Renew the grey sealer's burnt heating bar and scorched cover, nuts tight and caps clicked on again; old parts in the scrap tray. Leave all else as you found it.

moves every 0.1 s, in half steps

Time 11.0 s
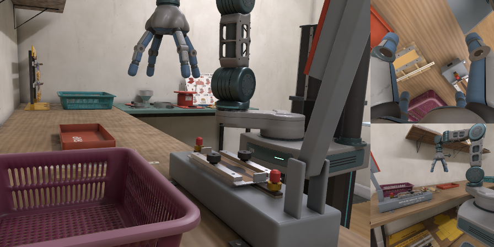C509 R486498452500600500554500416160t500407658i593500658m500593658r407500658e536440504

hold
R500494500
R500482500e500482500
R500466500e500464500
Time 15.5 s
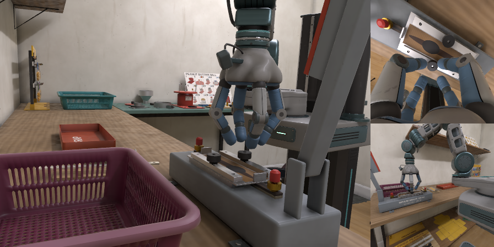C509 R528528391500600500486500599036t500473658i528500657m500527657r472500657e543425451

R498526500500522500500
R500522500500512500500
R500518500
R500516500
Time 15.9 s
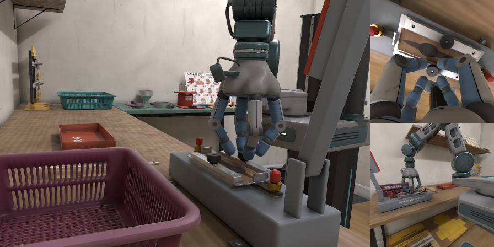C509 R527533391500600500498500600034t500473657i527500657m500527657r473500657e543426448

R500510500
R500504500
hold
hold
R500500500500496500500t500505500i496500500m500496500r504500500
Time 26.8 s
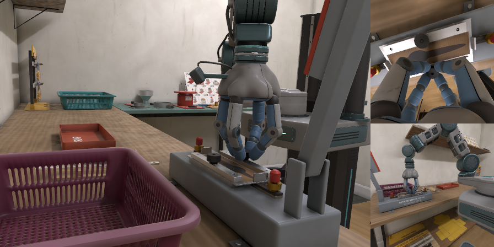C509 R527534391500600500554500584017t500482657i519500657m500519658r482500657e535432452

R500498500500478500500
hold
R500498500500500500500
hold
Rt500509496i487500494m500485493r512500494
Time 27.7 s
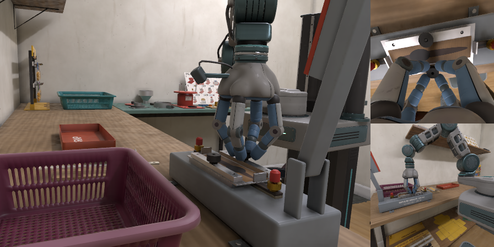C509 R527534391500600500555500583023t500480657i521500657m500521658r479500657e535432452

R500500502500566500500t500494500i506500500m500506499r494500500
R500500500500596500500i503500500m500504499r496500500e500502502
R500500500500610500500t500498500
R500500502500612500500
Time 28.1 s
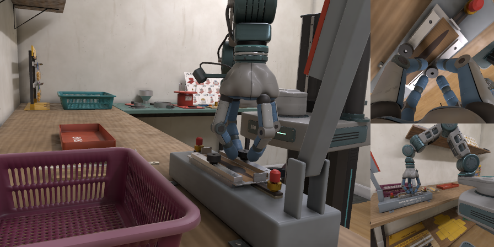C509 R527534391500600500596500528032t500475658i525500657m500526657r475500657e535432452

R500500500500612500500
R502500500500612500500
R500500500500612500500
R500500500500612500500
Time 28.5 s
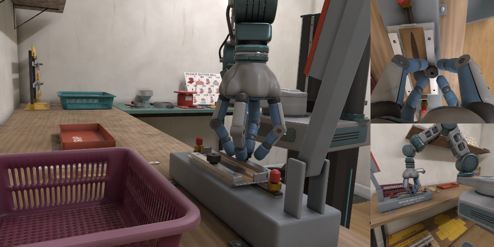C509 R527534391500600500585500447032t500475658i525500657m500526657r475500657e536430452

R500500500502612500500
R500500500500612500500
R500500500500612500500
R500498500500610498500
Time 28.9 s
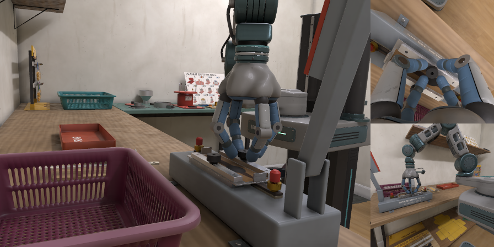C509 R527534391500600500528500404032t500475658i525500657m500526657r475500657e537430451

R500500500500610498500
R500500500500612500500e500500500
R500500500500612500500
R500500502500612500500
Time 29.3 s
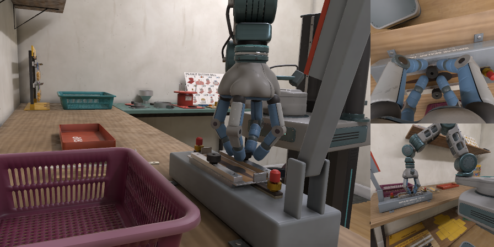C509 R527534391500600500439500421032t500475658i525500657m500526657r475500657e537429450

R500500500500612500500
R500498498500612500500
R500500500500612500500
R500500500500612500500
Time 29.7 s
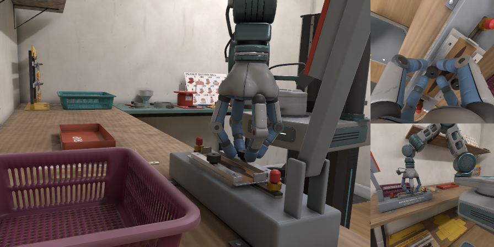C509 R528534391500600500400500493032t500475658i525500657m500526657r475500657e539428449

R500500500500610500500
R500500502500610500500
R500500500500612500500
R500500500500612500500
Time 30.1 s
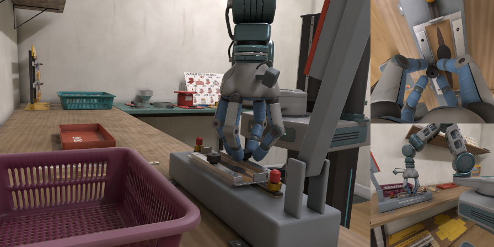C509 R527534391500600500428500569032t500475658i525500657m500526657r475500657e540427448

R500500500500612500500e504498499
R500500500500604500500
R500500502500564500500
R500500500500524500500
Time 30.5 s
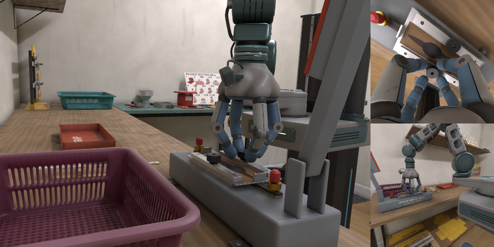C509 R527534391500600500480500598032t500475658i525500657m500526657r475500657e541427448

hold
R500498500
Rt500505500i495500500m500496500r504500500
R500500500500494502500
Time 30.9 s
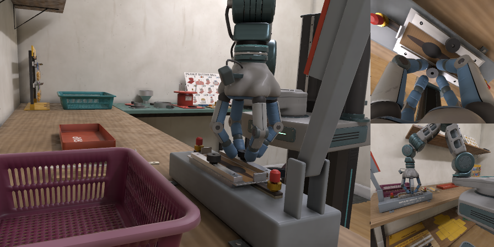C509 R527534391500600500480500598028t500477658i523500657m500524657r476500657e541427448

R500500500500490500500t500505500i495500500m500496500
R500500500500486500500t500505500i495500500m500496500r504500500
R500500500500474500500t500505500i495500500m500496500r504500500
R500500500500442500500t500501500i499500500m500496501
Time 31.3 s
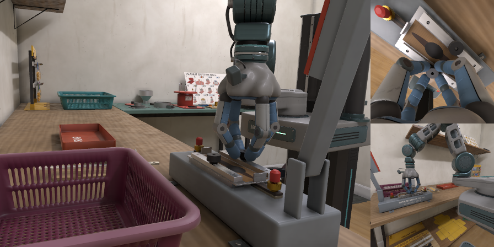C509 R527534391500600500468500595021t500481658i520500658m500521657r480500657e541427448

R500500500500412500500t500503498i496500498m500497499r502500499
R500500502500398500500t500508496i489500494m500490495r509500495
R500500500500396500500t500512494i482500491m500484491r516500492
R500500500500396500500t500513493i481500490m500483490r517500491
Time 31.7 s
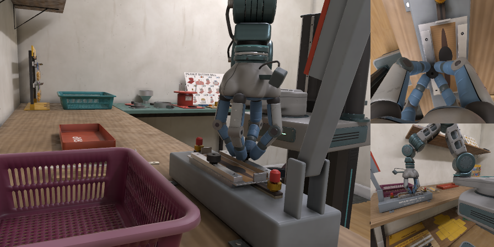C509 R527534391500600500410500543018t500482657i518500657m500519657r481500657e540427449

R500498500500394500500
R500498500500394500500t500512494
R500498500500396500500
R500498500500396500500
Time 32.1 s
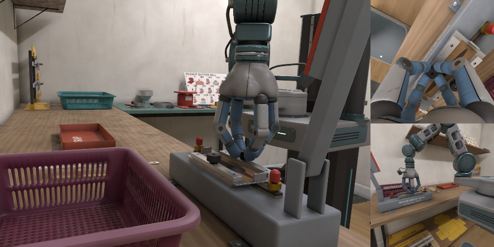C509 R528534391500600500406500466017t500482657i518500657m500519657r481500657e539428449

R500498500500394500500
R498498500500394500500
R498498500500396500500
R500498500500396500500
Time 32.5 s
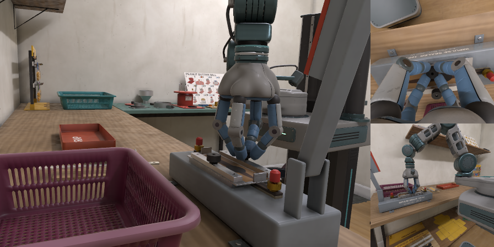C509 R527534391500600500449500414017t500482657i518500657m500519657r481500657e538429450

R500498500500394500500
R500498500500394500500
R500498498500396500500
R500498498500396500500e493508507
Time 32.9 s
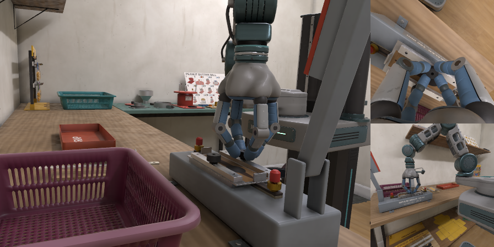C509 R527534391500600500534500406017t500482657i518500657m500519657r481500657e537429451

R500498498500394500500
R500498500498394500500
R500498498500394500500
R500498498500394500500
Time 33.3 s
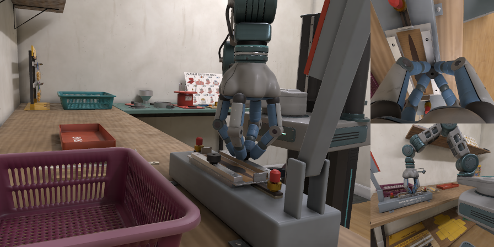C509 R527534391500600500586500449017t500482657i518500657m500519657r481500656e536431452

R500498498500396500500
R500498500498396500500
R502498500498394500500
R502498500500394500500
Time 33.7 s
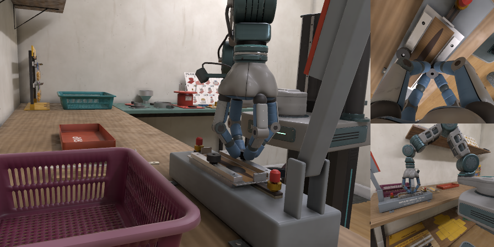C509 R527534391500600500594500535017t500482657i518500657m500519657r481500656e535431452

R502498500500394500500
R502498500500394500500
R502498500500402500500
R502498500500440500500
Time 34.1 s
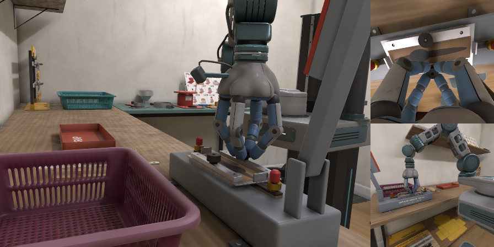C509 R527534391500600500547500588017t500482657i518500657m500519657r481500656e535432452

R502498500500478500500
hold
hold
R502498500500504500500t500509496i486500493m500488494r512500494
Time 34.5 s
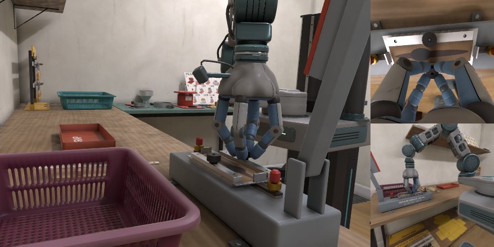C509 R527534391500600500544500590017t500482657i518500657m500519657r481500656e535432452

R502498500500510500500t500503499i495500498m500496498r504500498
R502498500500522500500t500499500i501500500m500501500r499500500
R502498500500538500500t500497500i503500500m500503500r497500500
R500498500500568500500t500495500i505500500m500505500r495500500
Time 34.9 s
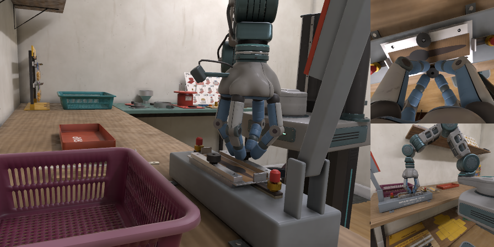C509 R528533391500600500562500578023t500480657i521500658m500521657r479500657e535432452

R500500502500594500500t500494499i505500499m500506500r494500500
R500500502500608500500t500495500i504500500m500503501r497500501
R500500500500610500500t500498500i502500500r498500501
R498500500500610500500e498502500
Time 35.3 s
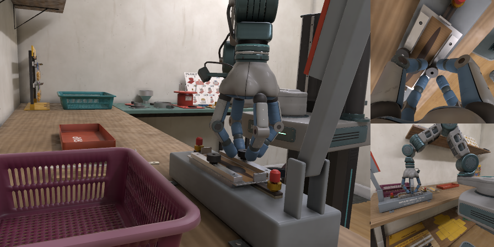C509 R528533391500600500598500520032t500474657i525500657m500526658r475500657e536431452

R500500500500610500500
R500500502500610500500
R500500500500610500500
R500500500500610500500
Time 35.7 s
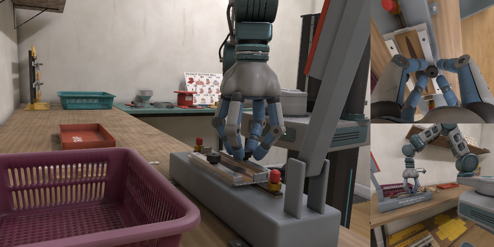C509 R527533391500600500575500434031t500475657i525500657m500525658r475500658e536430452

R500500500500610500500
R500500500500610500500
R500500500500610500500
R500500500498610500500
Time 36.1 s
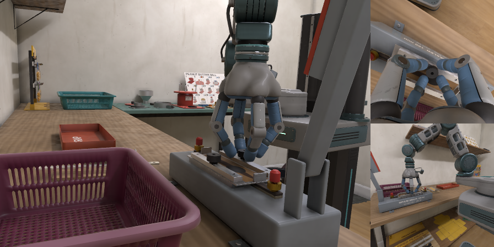C509 R527533391500600500513500401031t500475657i525500657m500525658r475500658e537430451

R500500500498610500500
R500500500500610500500
R500500500500610500500
R500500500500610500500
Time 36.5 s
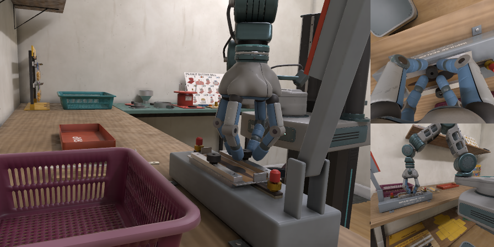C509 R527534391500600500428500430031t500475657i525500657m500525658r475500658e538429450

R500500500500610498500
R500500500500610500500e500500500
R500500500500610500500
R500500502500610500500
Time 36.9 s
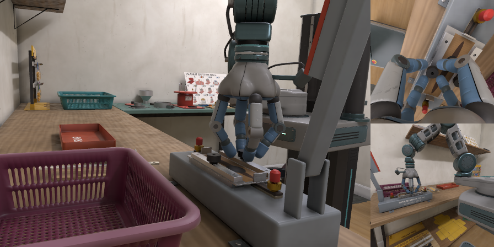C509 R527534391500600500400500506031t500475657i525500657m500525658r475500658e538428450

R500500500500610500500
R500500500500610500500
R500500500500610500500
R500500500500608500500
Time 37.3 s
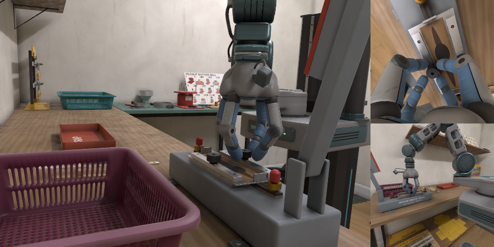C509 R527534391500600500436500577031t500475657i525500657m500525658r475500658e540427448

R500500500500602500500
R500500500500564502500
R500500500500522502500
R500500500500504500500
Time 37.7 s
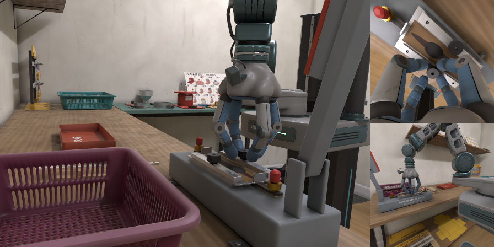C509 R528534391500600500470500595031t500475657i525500657m500525658r475500658e541427448

hold
hold
R500500500500494500500t500505500i495500500m500494500r505500500
R500500500500490500500
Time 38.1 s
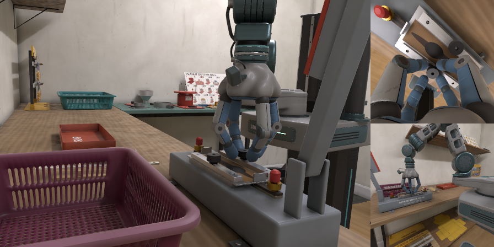C509 R527534391500600500469500595029t500476657i525500658m500524658r475500658e541427448

R500500500500484500500t500505500i495500500m500494500r505500500
R500500500500474500500t500505500i495500500m500494500r505500500
R500500500500442500500t500505500i498500500m500499499r505500500
R500500500500408500500t500501499i498500499m500497498r502500499
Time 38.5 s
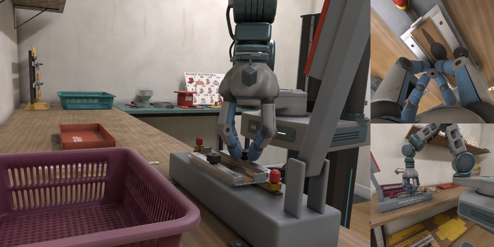C509 R528534391500600500439500579021t500481658i521500658m500521659r480500658e541427448

R500500500500392500500t500504497i491500496m500489495r508500496
R498500500500388500500t500509495i484500492m500482492r514500492
R500498500500388500500t500512494i481500490m500479489r518500490
R500498500500388500500m500480490
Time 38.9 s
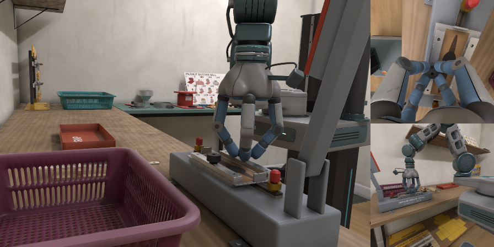C509 R527534391500600500400500508018t500482657i519500657m500519658r482500657e540428449

R500498500500388500500
R500498500500390500500e488508508
R500498500500390500500m500481490
R500498500500388498500
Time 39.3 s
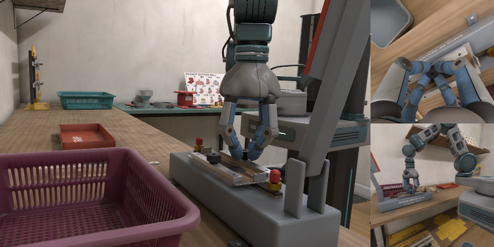C509 R527534391500600500427500432018t500482657i519500657m500519658r482500657e538429450

R500498500500388498500
R500498500500388500500
R500498500500390500500
R500498500500390500500
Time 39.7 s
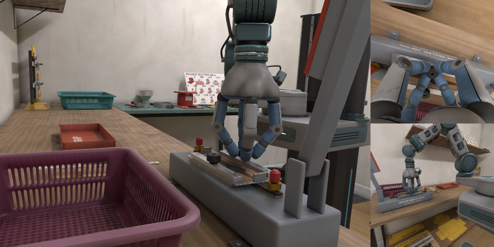C509 R527534391500600500501500400018t500482657i519500657m500519658r482500657e537430451

R500498500500388500500
R500498500500388500500
R500498500500390500500
R500498500500390500500
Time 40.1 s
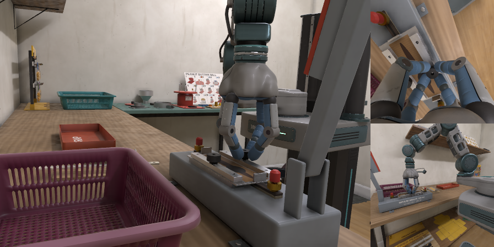C509 R527534391500600500574500433018t500482657i519500657m500519658r482500657e536430451

R500498500500388500500
R502498500500388502500
R502498500500388502500
R500498500500388500500
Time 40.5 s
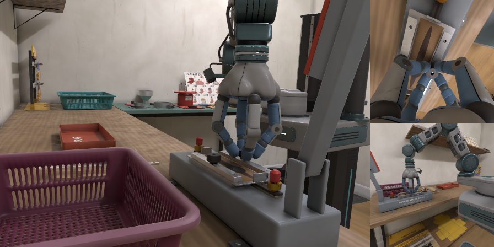C509 R527534391500600500600500500018t500482657i519500657m500519658r482500657e536431452

R500498500500388500500
R500498500500390500500
R500498500500390500500
R500498500500396500500
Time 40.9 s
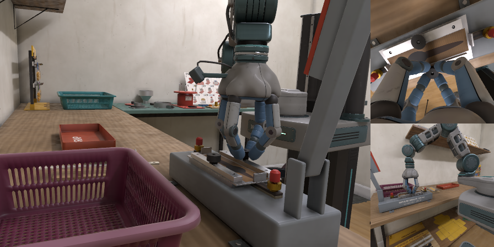C509 R527534391500600500560500580018t500482657i519500657m500519658r482500657e535432452

R500498500498434500500
hold
R500498500500496500500
hold
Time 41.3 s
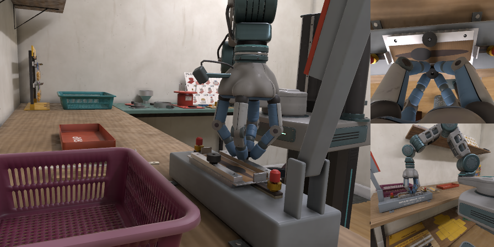C509 R527534391500600500543500590018t500482657i519500657m500519658r482500657e535432452

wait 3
R500496500
hold
hold
R500496500500504500500t500505498i491500496m500490496r509500496
R500496500500510500500t500499500i499500500m500499500r499500500
R500496500500522500500t500498500i502500500m500502500r498500500
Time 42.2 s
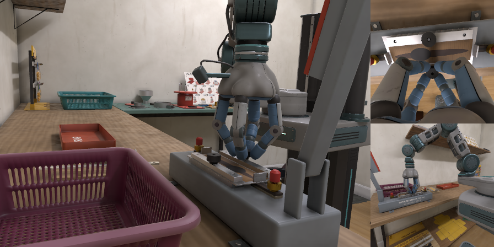C509 R527534391500600500545500589019t500481657i519500657m500519658r481500657e535432452

R500498500500536500500t500496500i504500500m500504500r496500500
R500498500500564500500t500496499i504500499m500504499r496500499e499502504
R500500500500592500500t500497500
R500500502500604500500t500498500i502500500m500503499r497500500
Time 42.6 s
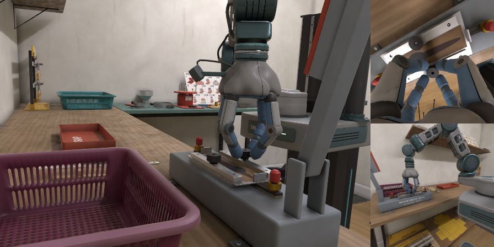C509 R527533391500600500581500559028t500477656i524500657m500524658r477500657e535432453

R502502500500606500500m500502500
R500500500500608500500t500499501i501500501
R500500502500608500500i501500500
R500500502500606500500
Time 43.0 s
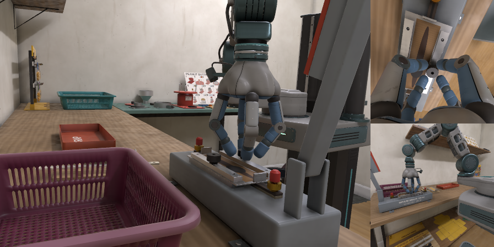C509 R527533391500600500598500483031t500475657i525500658m500525658r475500657e536431452

R500500500500606500500t500499500
R500500500500606500500
R500500500500606500500
R500500500500608500500
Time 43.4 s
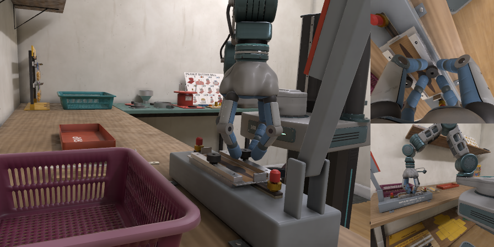C509 R527533391500600500557500418032t500474657i525500657m500525658r475500657e537430452

R500500500500608498500e496502497
R500500500500606498500
R498500502500606500500
R500500498500606500500
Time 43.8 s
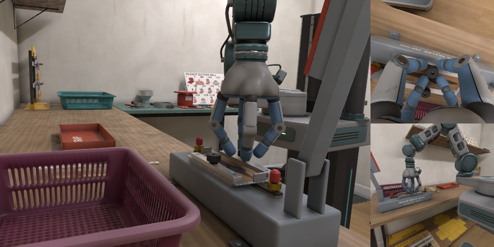C509 R527533391500600500480500402032t500474657i525500657m500525658r475500657e537429451

R500500500500606500500
R500500502500606500500
R500500500500608500500
R500500498500608500500
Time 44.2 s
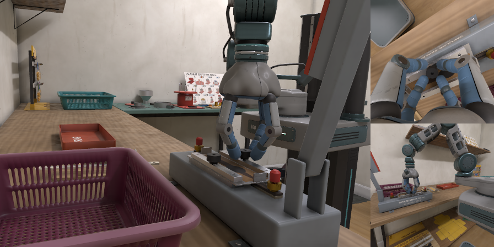C509 R527533391500600500416500446032t500474657i525500657m500525658r475500657e538428450

R500500500500606500500
R500500502500606500500
R500500500500606500500
R500500500500606500500
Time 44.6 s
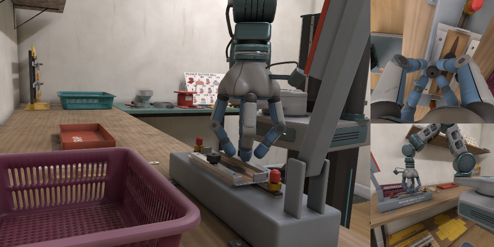C509 R527533391500600500403500523032t500474657i525500657m500525658r475500657e539428449

R500500500500606500500e502498500
R500500500500606500500
R500500502500600500500
R502500500500562500500
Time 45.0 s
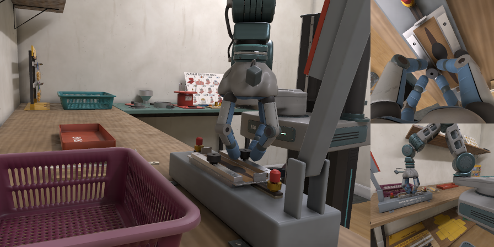C509 R527534391500600500447500585032t500474657i525500657m500525658r475500657e540427448

R502500500500522500500
hold
hold
hold
hold
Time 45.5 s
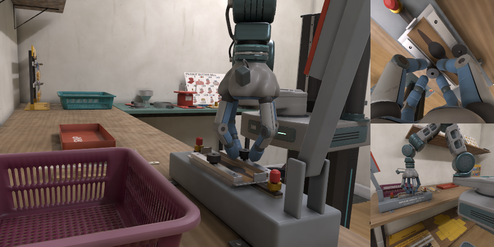C509 R528534391500600500455500589032t500474657i525500657m500525658r475500657e541427448

R498498500500496502500t500505500i495500500m500495500r504500500
R500498500500492502500
R500500500500486500500t500505500m500494500r504500500
R500500500500474500500t500505500i495500500m500494500r504500500
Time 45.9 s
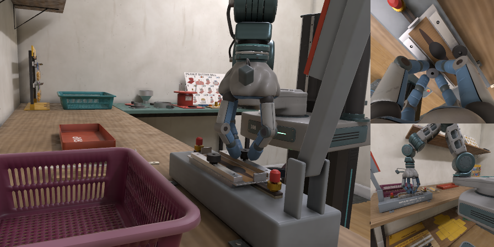C509 R527533391500600500450500587023t500479658i521500657m500521658r479500657e541427448

R500500500500442500500t500501500i501500500m500499500r504500501
R500500500500412500500t500502498i496500498m500495497r503500498
R500502500500398500500t500507496i489500495m500488494r510500495
R498502500500396500500t500511494i482500491m500481490r515500491
